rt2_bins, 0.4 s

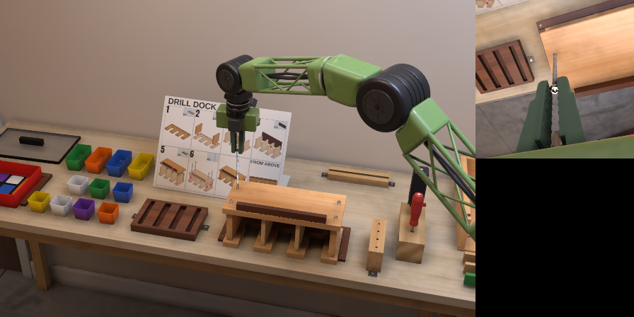R 1047 214 257, 0 0 -100, -76 -65 0, 9. Base. Camera -250 1138 1224, 69 -49 -53, -58 -82 1

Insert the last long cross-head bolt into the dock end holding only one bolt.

0 129 128 120 128 128 128 255 128 128 128
